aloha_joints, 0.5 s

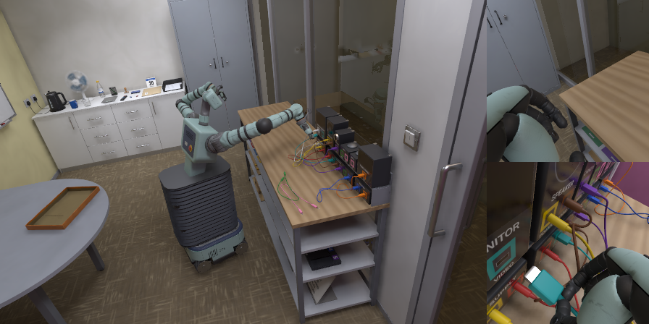R joints 128 76 -107 75 -128 104 -74, 672 -430 130, 42 11 -90, -27 -93 -24, 0, tips 15 32 91, 16 43 92, 5 38 53. L joints 155 122 -100 131 -141 113 -110, 474 400 242, 46 -25 -85, -48 -88 0, 19, tips 14 -17 90, 14 -61 92, 5 -36 62. Torso joints 98. Base. Camera -435 -1845 1013, 35 80 -49, 88 -46 -13
[2.699, 2.121, -1.741, 2.285, -2.457, 1.969, -1.918, 0.23, 0.014, -0.017, 0.090, 0.014, -0.061, 0.092, 0.005, -0.036, 0.062, 2.226, 1.322, -1.873, 1.316, -2.236, 1.816, -1.293, 0.00, 0.015, 0.032, 0.091, 0.016, 0.043, 0.092, 0.005, 0.038, 0.053, 0.098, 0.000, 0.000, 0.000]

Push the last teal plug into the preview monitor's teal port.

[2.699, 2.121, -1.741, 2.285, -2.457, 1.969, -1.919, 0.23, 0.014, -0.017, 0.090, 0.014, -0.062, 0.092, 0.005, -0.036, 0.062, 2.194, 1.283, -1.862, 1.237, -2.223, 1.780, -1.311, 0.00, 0.017, 0.048, 0.080, 0.020, 0.028, 0.080, 0.005, 0.038, 0.052, 0.098, 0.000, 0.000, 0.000]
